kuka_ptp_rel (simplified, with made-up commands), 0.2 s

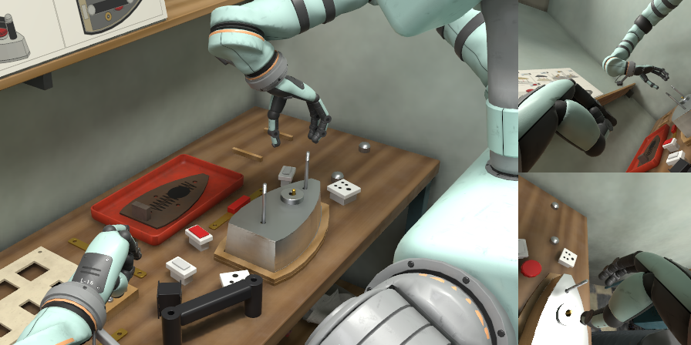R joints 123 59 -108 98 -116 139 -54, 466 -241 169, -5 2 -100, -57 -82 1, 50, tips 13 8 105, 20 70 105, 6 71 105. L joints 33 79 -35 125 14 24 47, 450 131 166, 33 -78 -53, -20 48 -85, 0, tips 18 -37 67, 15 -39 104, 5 -37 62. Torso joints 173. Base. Camera -43 596 650, 49 -72 -49, -82 -58 3

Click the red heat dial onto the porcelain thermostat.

R: PTP_REL {A1 3.48, A2 1.91, A3 -4.39, A4 -1.37, A5 -2.95, A6 -1.55, A7 -8.48}
R: GRIP(50.2)
L: PTP_REL {A1 0.16, A2 -0.05, A3 -0.14, A4 -0.08, A5 -0.04, A6 -0.03, A7 0.08}
